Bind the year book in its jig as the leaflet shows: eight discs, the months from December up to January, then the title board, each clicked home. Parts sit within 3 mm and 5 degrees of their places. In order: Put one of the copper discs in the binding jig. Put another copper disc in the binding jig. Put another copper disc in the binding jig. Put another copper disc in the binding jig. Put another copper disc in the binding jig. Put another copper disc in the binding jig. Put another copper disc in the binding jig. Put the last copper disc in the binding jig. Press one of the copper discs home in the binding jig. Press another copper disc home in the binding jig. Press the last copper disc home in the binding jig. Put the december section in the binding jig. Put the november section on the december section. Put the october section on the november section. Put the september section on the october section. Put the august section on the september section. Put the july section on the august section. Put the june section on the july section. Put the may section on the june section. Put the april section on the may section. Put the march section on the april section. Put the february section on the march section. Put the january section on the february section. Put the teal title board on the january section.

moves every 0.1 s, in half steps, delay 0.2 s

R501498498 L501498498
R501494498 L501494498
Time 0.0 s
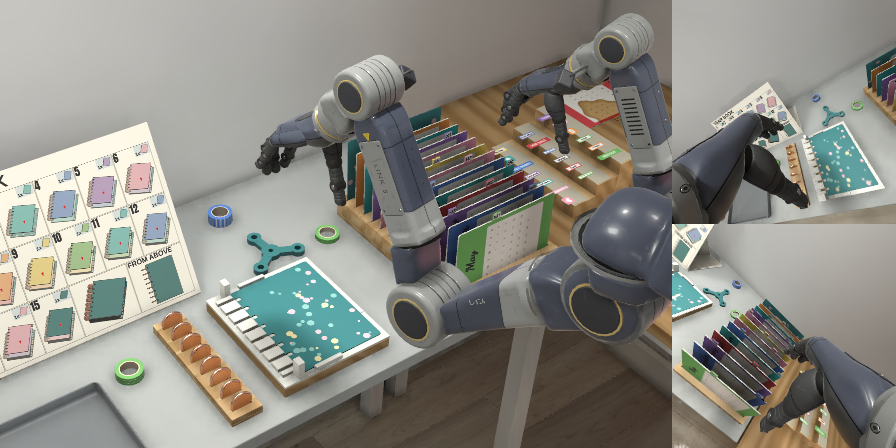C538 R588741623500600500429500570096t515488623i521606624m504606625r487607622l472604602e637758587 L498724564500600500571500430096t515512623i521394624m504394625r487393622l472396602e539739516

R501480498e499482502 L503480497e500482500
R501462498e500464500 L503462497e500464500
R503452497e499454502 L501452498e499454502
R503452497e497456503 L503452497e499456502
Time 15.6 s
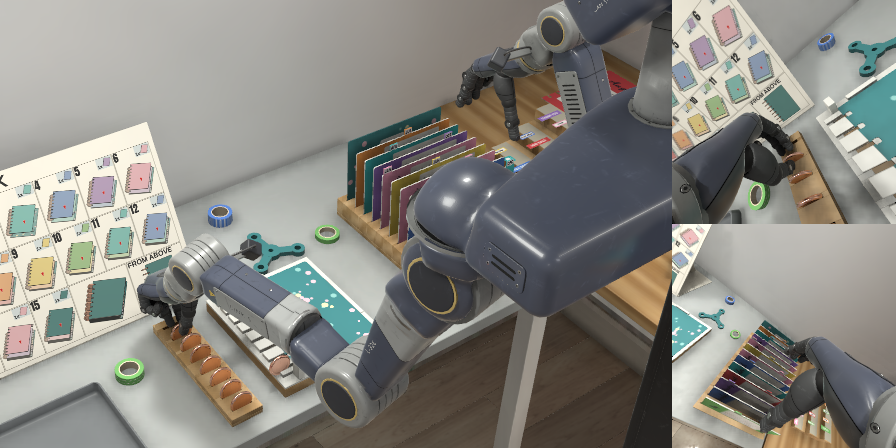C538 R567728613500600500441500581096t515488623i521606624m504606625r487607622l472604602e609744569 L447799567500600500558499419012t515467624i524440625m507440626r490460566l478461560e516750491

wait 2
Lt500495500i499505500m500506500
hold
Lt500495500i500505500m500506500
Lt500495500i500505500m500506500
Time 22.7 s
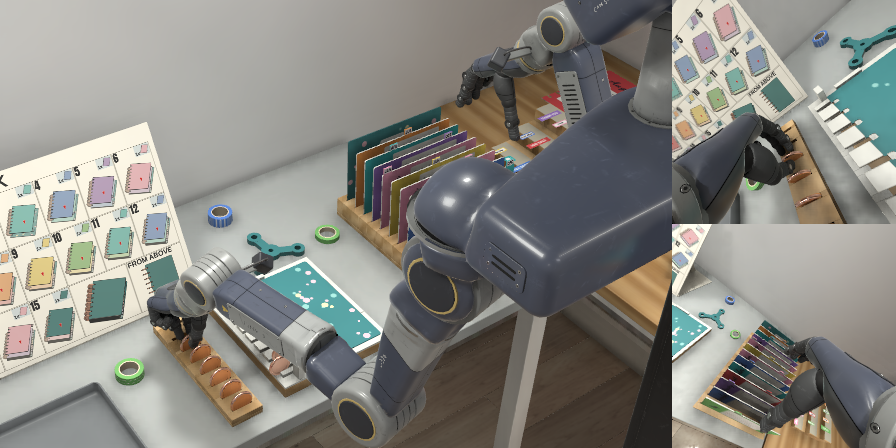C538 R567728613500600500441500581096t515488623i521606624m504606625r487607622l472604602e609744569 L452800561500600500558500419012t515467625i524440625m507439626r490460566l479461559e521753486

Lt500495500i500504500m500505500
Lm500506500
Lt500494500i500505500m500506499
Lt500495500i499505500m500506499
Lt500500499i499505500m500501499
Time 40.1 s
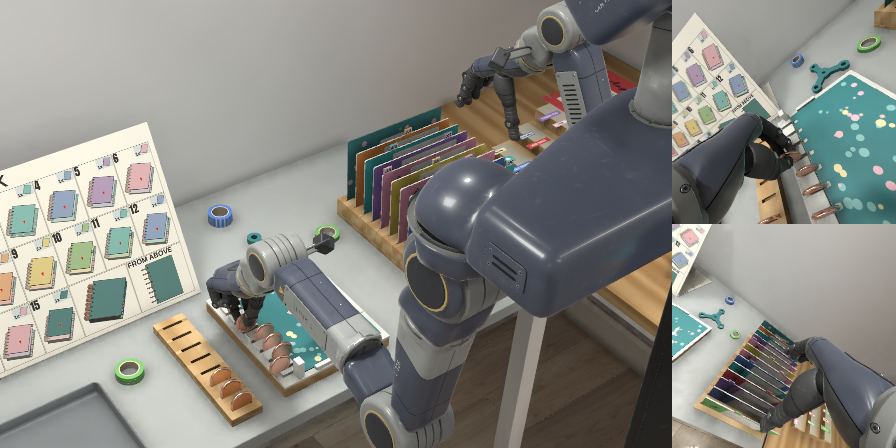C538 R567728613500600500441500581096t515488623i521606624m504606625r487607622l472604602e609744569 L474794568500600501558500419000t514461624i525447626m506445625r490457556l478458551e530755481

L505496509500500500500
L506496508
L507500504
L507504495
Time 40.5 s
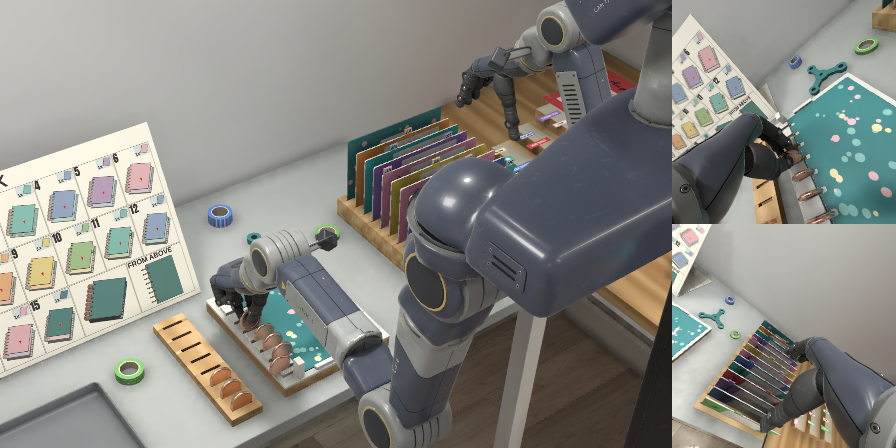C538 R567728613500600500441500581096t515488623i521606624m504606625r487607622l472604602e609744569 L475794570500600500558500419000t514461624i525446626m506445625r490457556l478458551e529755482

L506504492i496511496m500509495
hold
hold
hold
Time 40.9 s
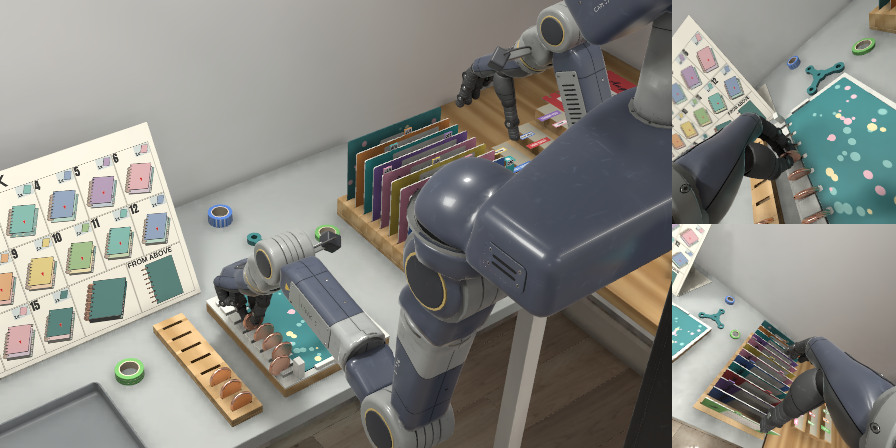C538 R567728613500600500441500581096t515488623i521606624m504606625r487607622l472604602e609744569 L476795569500600500558500419000t514460624i524446626m506445625r490457556l478458551e530755481

hold
hold
L501500496
hold
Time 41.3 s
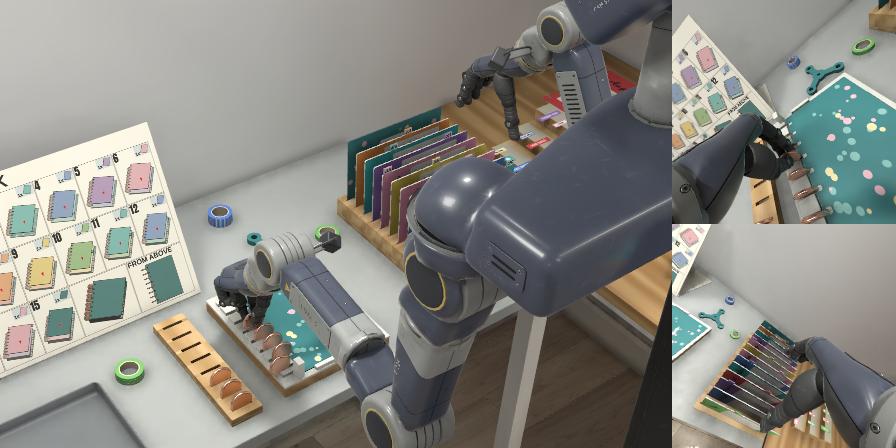C538 R567728613500600500441500581096t515488623i521606624m504606625r487607622l472604602e609744569 L476795569500600500558500419000t514460624i524446626m506445625r490457556l478458551e530755481

L500500497
hold
hold
L501502498
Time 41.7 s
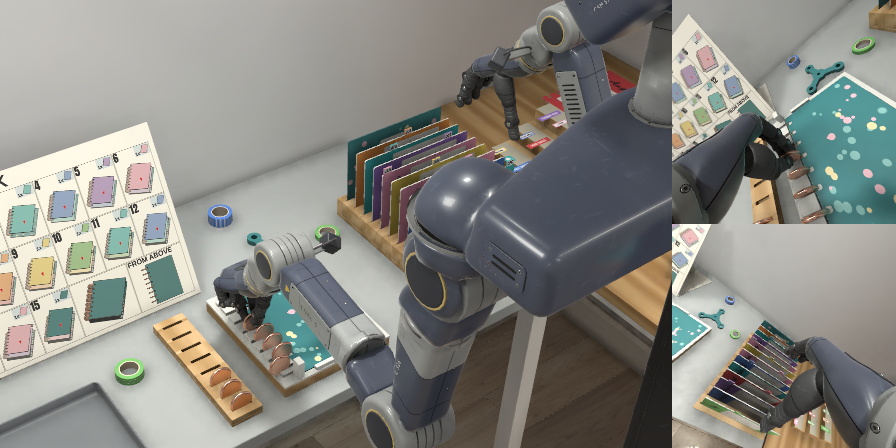C538 R567728613500600500441500581096t515488623i521606624m504606625r487607622l472604602e609744569 L476795569500600500558500419000t514461624i524446626m506445625r490457556l478458551e530755481

L501504498
L501504498
hold
hold
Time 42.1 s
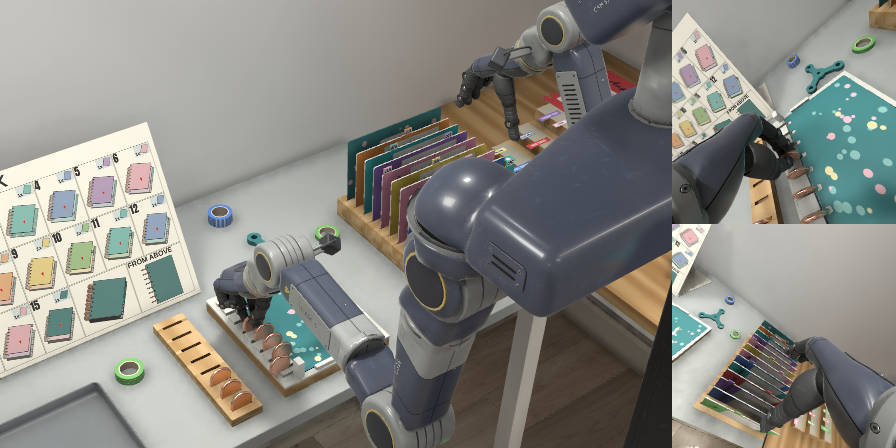C538 R567728613500600500441500581096t515488623i521606624m504606625r487607622l472604602e609744569 L476796569500600500558500419000t514461624i524446626m506446625r490457556l478458551e530755480

hold
L501498498t502491497i499505498m500504498
L500496500t501500500i500501500m500501500
L500492500t500501500i500498500m500499500
L500486500t500502500i500497500m500497500
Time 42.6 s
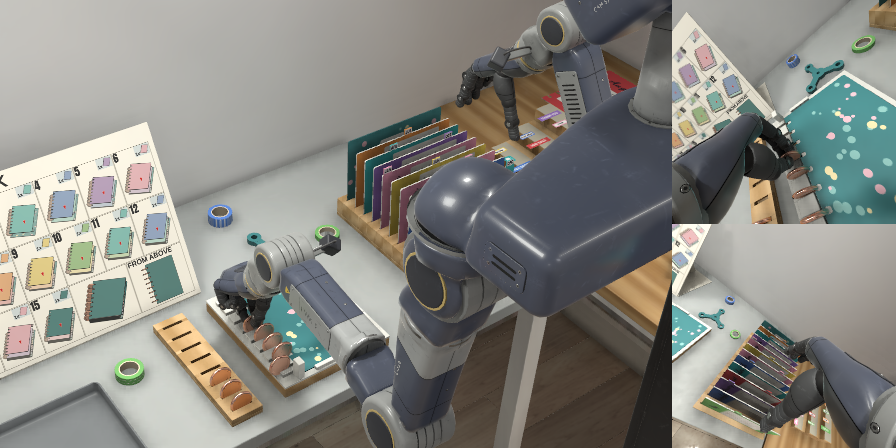C538 R567728613500600500441500581096t515488623i521606624m504606625r487607622l472604602e609744569 L476796569500600500558500419001t515462625i524446626m507445625r490457556l478458551e530755481

L500478500t500503500i500496500m500496500
L498472496t500504500i500494500m500495500r500501502l500501501
L488472477i500496500m500497500r501503503l501503503
L474476456i500498499r500502506l501502505
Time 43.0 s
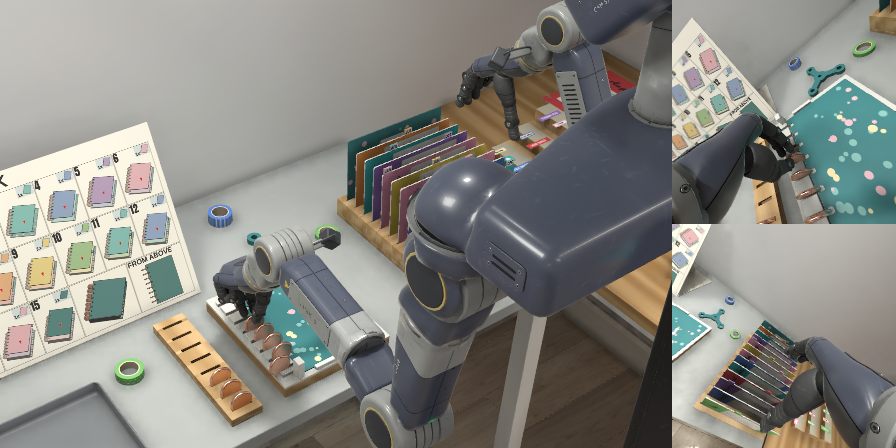C538 R567728613500600500441500581096t515488623i521606624m504606625r487607622l472604602e609744569 L476792569500600500558500419009t515465625i524441626m507441625r490457556l478459551e530755481

L468488435r500501504
L468500422l500500502
L469508418r500500502l500499503
L471512422
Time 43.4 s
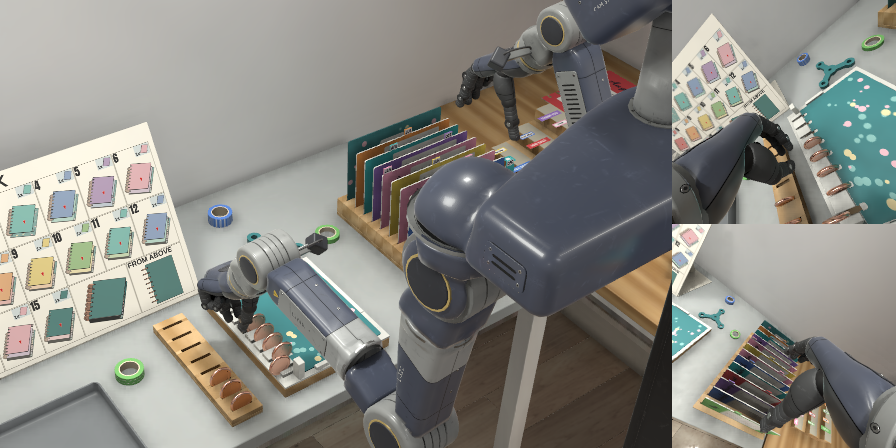C538 R567728613500600500441500581096t515488623i521606624m504606625r487607622l472604602e609744569 L469789556500600501558500419012t515467625i524439625m507440625r490459561l478461556e532756476

L481522444r500500502
L494532467r500500502l500500501
L500532484r500500502
L502528494r500500502l500501501
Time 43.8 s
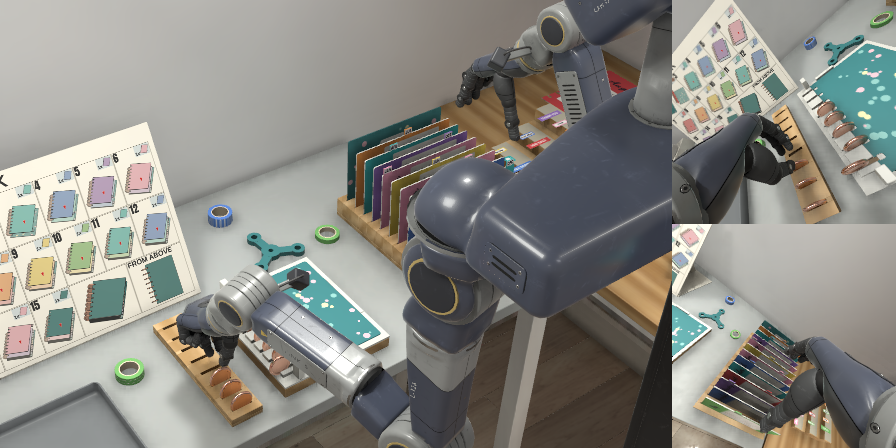C538 R567728613500600500441500581096t515488623i521606624m504606625r487607622l472604602e609744569 L465794543500600501558500419013t515467625i524439625m507440625r490460564l478460558e536757472

L501524498
L501520498
Ll501500501
hold
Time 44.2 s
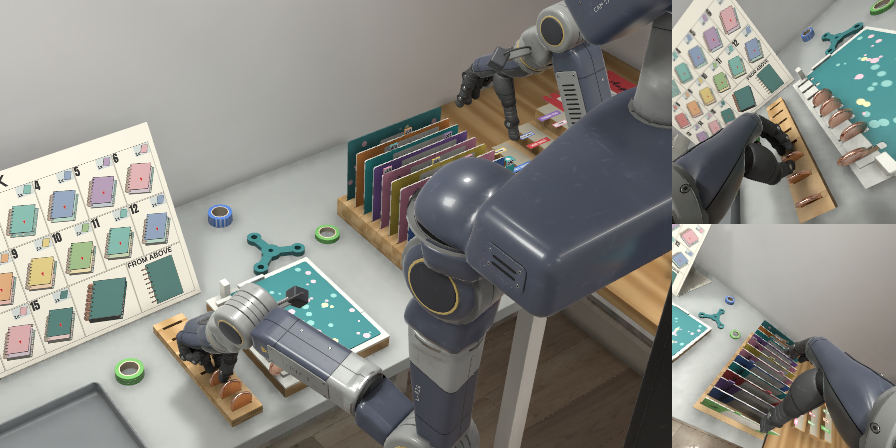C538 R567728613500600500441500581096t515488623i521606624m504606625r487607622l472604602e609744569 L465800543500600500558500419013t515467625i524439625m507440625r490460566l478461559e537757471

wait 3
L503500500
hold
hold
L501498498
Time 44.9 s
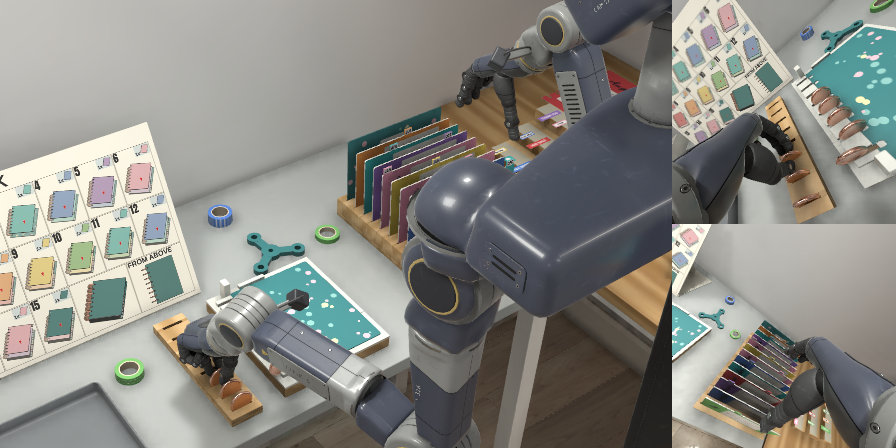C538 R567728613500600500441500581096t515488623i521606624m504606625r487607622l472604602e609744569 L465800543500600500558500419013t515467625i524439625m507440625r490460566l479461560e537757471

hold
Lt500494499i500504500m500504500
Lm500505500
Lt500494500i500505500m500505500
Lt500496500i500505500m500505500
Lt500501500i500505500m499500500
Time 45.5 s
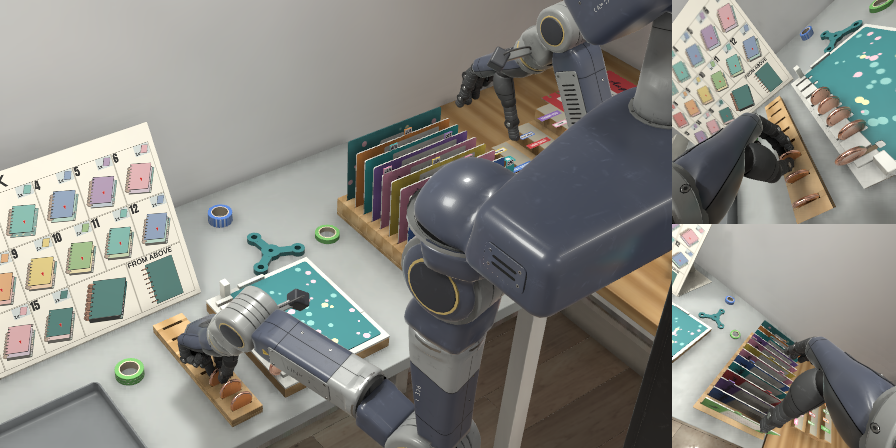C538 R567728613500600500441500581096t515488623i521606624m504606625r487607622l472604602e609744569 L465800543500600500558500419004t515462624i524443625m507444625r490460566l479461560e537757471

L501498498t501496499i499501499m499502499
L501494498t501489496i499503498m499504497r500500499l500500498
L501484498t502482494i498505498m500507497r500500497
L501470498t502482493i498508497m500508496l501500497
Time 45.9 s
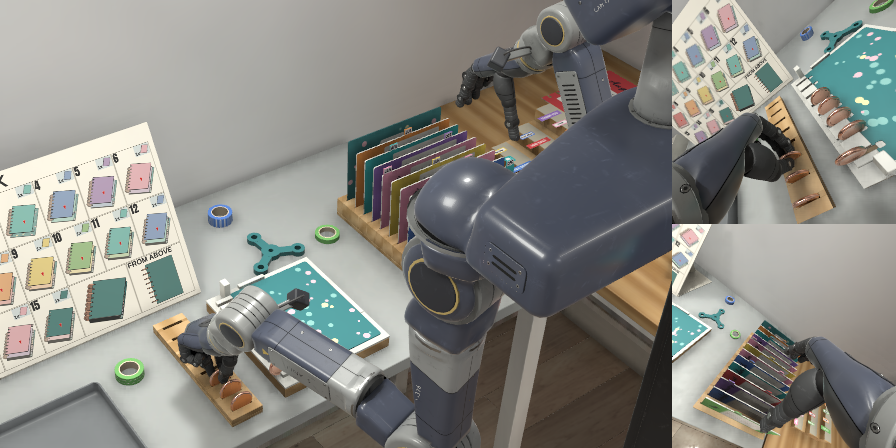C538 R567728613500600500441500581096t515488623i521606624m504606625r487607622l472604602e609744569 L465799543500600500558500419002t515461625i524445625m506445625r490460566l479461559e537757471

L502454507r500500497
L502444520m499509496r500500497l501499497
L501462555
L499488590r500500497l500500498
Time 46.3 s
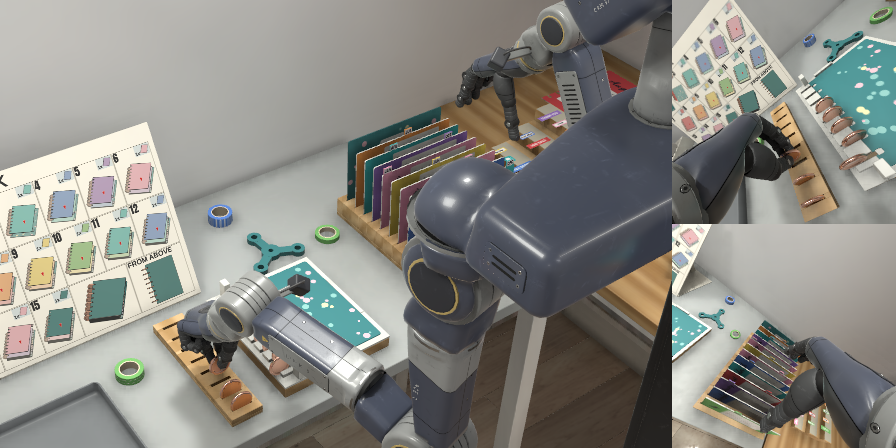C538 R567728613500600500441500581096t515488623i521606624m504606625r487607622l472604602e609744569 L465790545500600501558500419000t515460624i523445625m506445625r490460562l479460556e535756473

L500500601l500500498
L507506596r500499497l500500498
L520514568
L529520537t501484494r500499498l500499498
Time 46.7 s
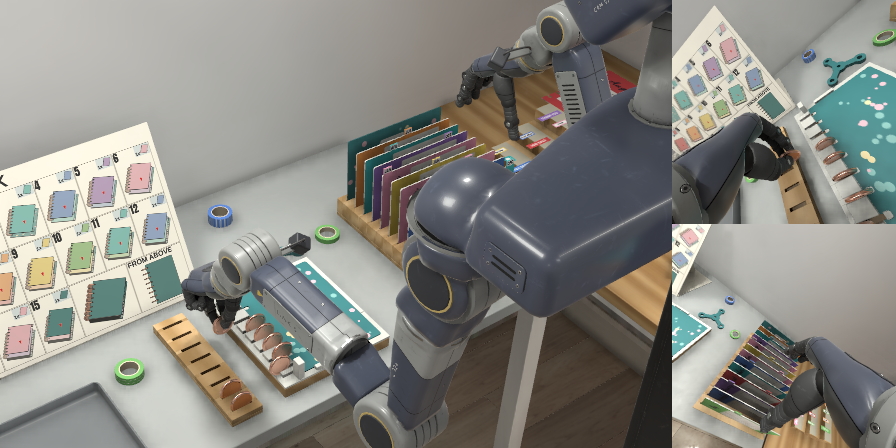C538 R567728614500600500441500581096t515488623i521606624m504606625r487607622l472604602e609744569 L465790566500600500558500419000t515460624i523445625m506445625r490460559l479460553e526754484

L523514513
hold
Lr499499499l500499499
hold
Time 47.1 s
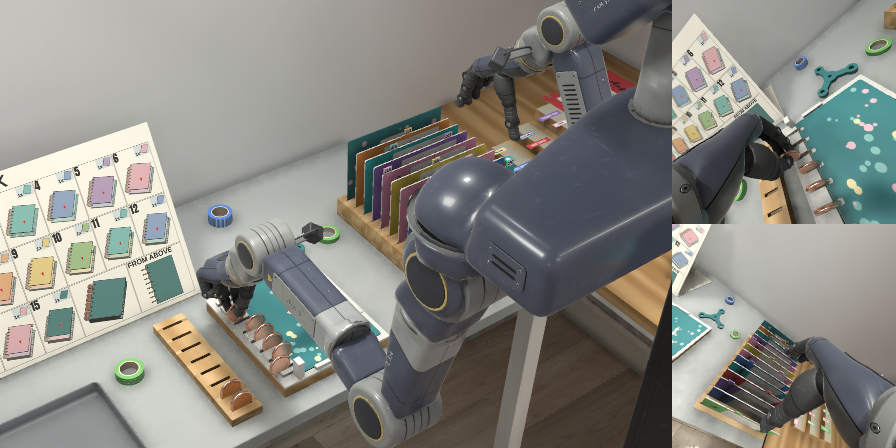C538 R567728613500600500441500581096t515488623i521606624m504606625r487607622l472604602e609744569 L470793571500600500558500419000t515460624i523445625m506445625r490459557l478459551e526754485

hold
hold
L501504498
L501510498
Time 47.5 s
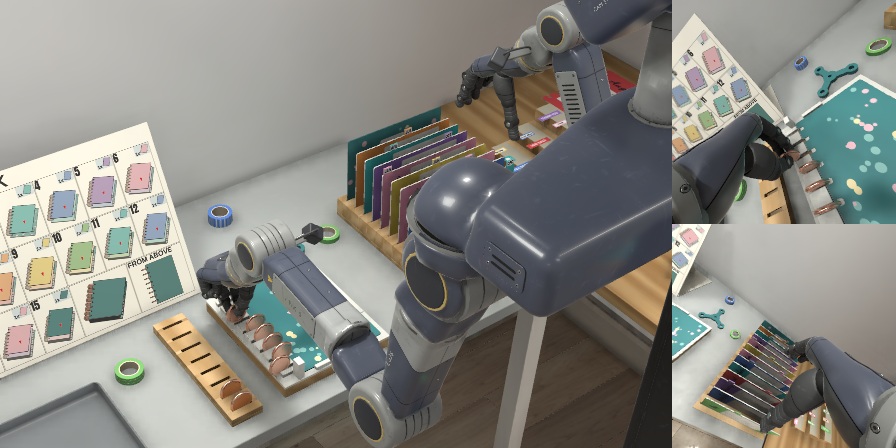C538 R567728613500600500441500581096t515488623i521606624m504606625r487607622l472604602e609744569 L469793571500600500558500419000t515460624i523445625m506445625r490458556l478458551e526754485

L503506503
L505502507
L506502508
L506502508
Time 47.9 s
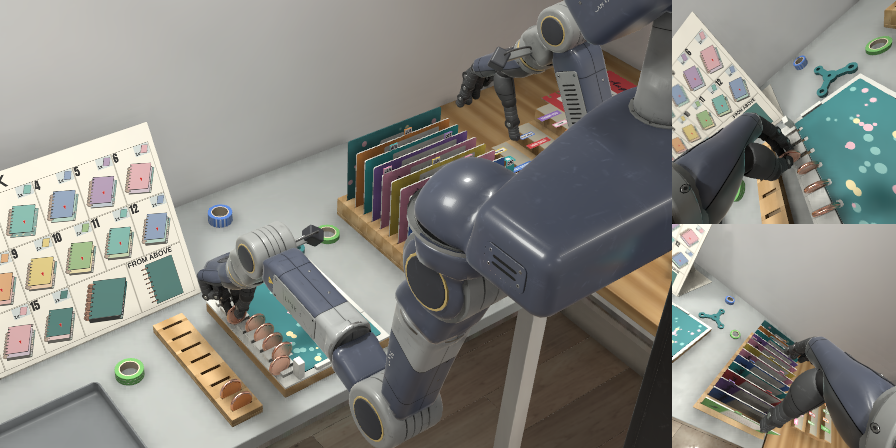C538 R567728613500600500441500581096t515488623i521606624m504606625r487607622l472604602e609744569 L470794572500600500558500419000t514460624i523445625m506445625r490458556l478458551e526754485

L506502508
L506498508
L506496508
L505498507
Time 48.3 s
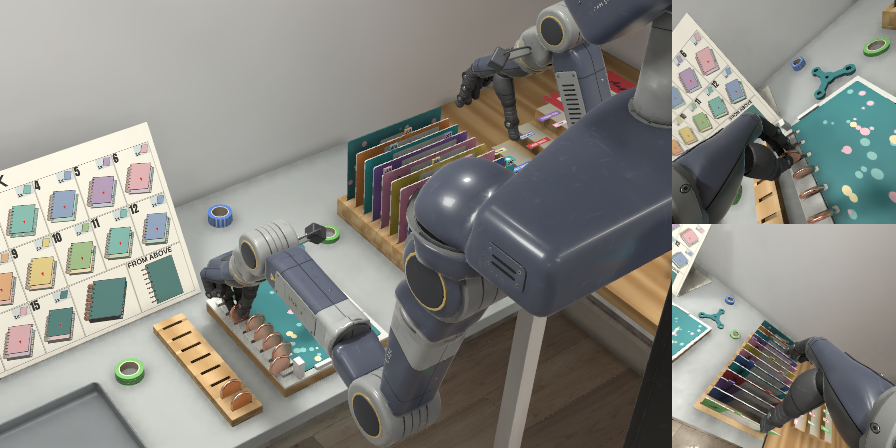C538 R567728613500600500441500581096t515488623i521606624m504606625r487607622l472604602e609744569 L471795574500600500558500419000t514460624i523445625m506445625r490458556l478458551e526753486

L506500499
L506504492
hold
L504500495499498502500
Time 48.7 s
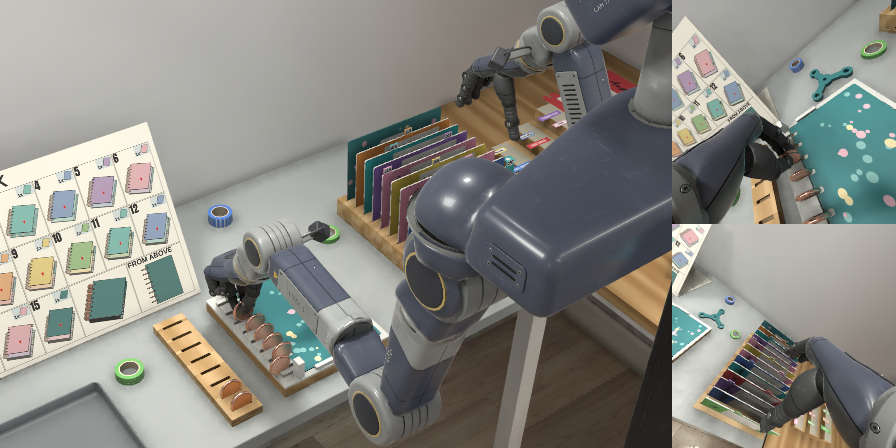C538 R567728613500600500441500581096t515488623i521606624m504606625r487607622l472604602e609744569 L472795574500600500558500419000t514460624i523445625m506445625r490458556l478458551e527754486

hold
hold
L500504497
L500506497
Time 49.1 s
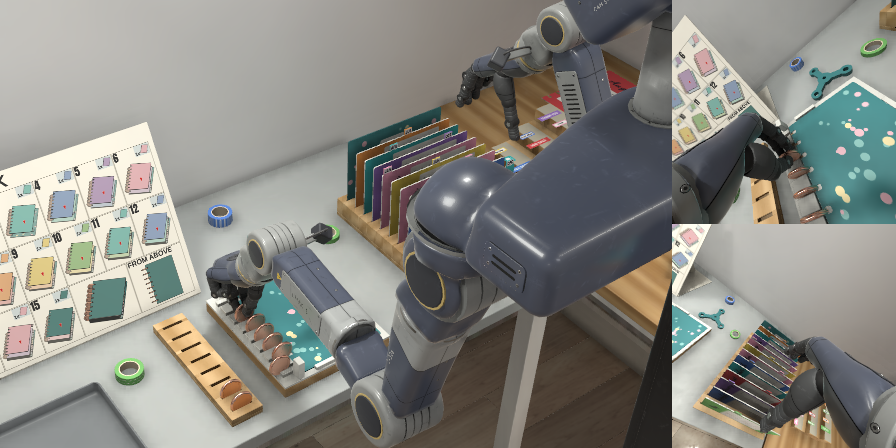C538 R567728613500600500441500581096t515488623i521606624m504606625r487607622l472604602e609744569 L473795574499600500559500419000t514460624i523445625m506445625r490458556l478458551e527754486

hold
L501500498
hold
hold
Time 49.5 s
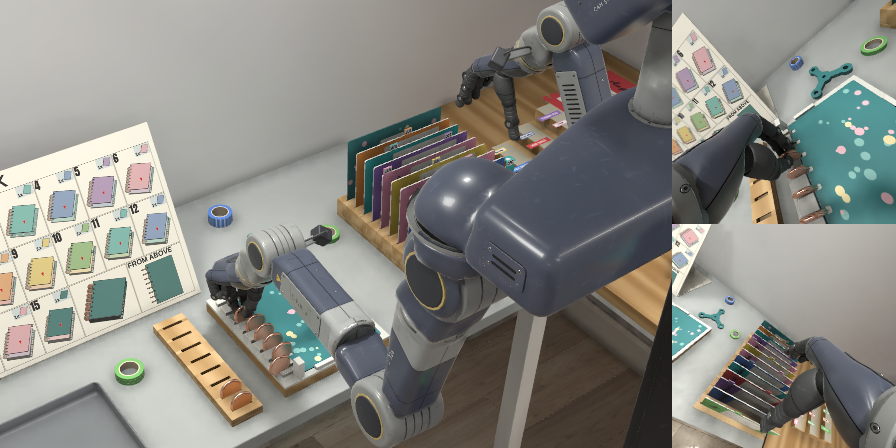C538 R567728613500600500441500581096t515488623i521606624m504606625r487607622l472604602e609744569 L472796574499600500559500419000t514460624i523445625m506445625r490458556l478458551e527754486

L500498500t501488496i499506498m500507497r500499500
L500496500t500496499i500502499m500502499
L500492500t500501500i500499500m500499500r500501500
L500488500t500502500i500498500m500498500r500501500
